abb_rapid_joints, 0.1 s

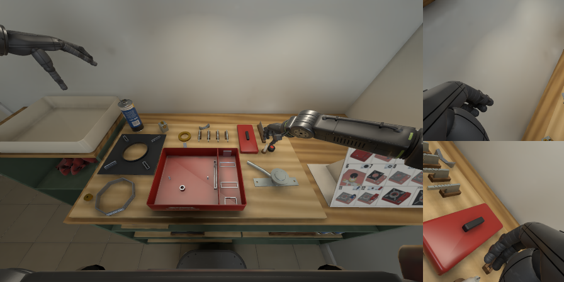R joints 96 61 -113 106 62 -42 44, 555 -257 103, 1 0 -100, 97 26 0, 23, tips 13 22 105, 20 58 105, 5 58 105, -8 34 55, -18 33 50. L joints 145 76 -121 94 118 -59 -16, 522 360 408, 26 -16 -95, -81 50 -31, 81, tips 13 10 103, 18 -89 104, 3 -90 105, -11 -90 102, -24 -88 86. Torso joints 751. Base. Head 0 48. Camera 132 0 570, 67 0 -74, 0 -100 0
T_ROB_R: MoveAbsJ [96.4,61.2,-113.1,105.6,61.7,-41.8,44.0], vmax, fine, tool0;
T_ROB_R: g_MoveTo 23.1;
T_ROB_R: Set_thumb [12.6,22.0,104.7];
T_ROB_R: Set_index [19.9,57.5,105.5];
T_ROB_R: Set_middle [5.2,57.8,105.1];
T_ROB_R: Set_ring [-8.3,33.9,55.5];
T_ROB_R: Set_little [-18.1,32.6,50.1];
T_ROB_L: MoveAbsJ [145.0,76.2,-120.8,94.5,117.9,-58.5,-15.7], vmax, fine, tool0;
T_ROB_L: g_MoveTo 80.6;
T_ROB_L: Set_thumb [12.6,10.3,103.3];
T_ROB_L: Set_index [17.7,-89.0,104.3];
T_ROB_L: Set_middle [3.3,-89.5,105.2];
T_ROB_L: Set_ring [-10.6,-90.1,102.1];
T_ROB_L: Set_little [-23.6,-87.9,85.7];
Set_torso [751.4];
Set_base [0.0,0.0,0.0];
Set_head [0.0,47.9];

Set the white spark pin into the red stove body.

T_ROB_R: MoveAbsJ [96.5,61.2,-113.1,105.6,61.7,-41.9,44.1], vmax, fine, tool0;
T_ROB_R: g_MoveTo 25.4;
T_ROB_R: Set_thumb [12.3,20.4,105.1];
T_ROB_R: Set_index [20.1,58.3,105.6];
T_ROB_R: Set_middle [5.2,58.6,105.4];
T_ROB_R: Set_ring [-8.3,34.4,55.3];
T_ROB_R: Set_little [-17.9,32.6,49.6];
Set_base [-0.2,0.1,0.0];
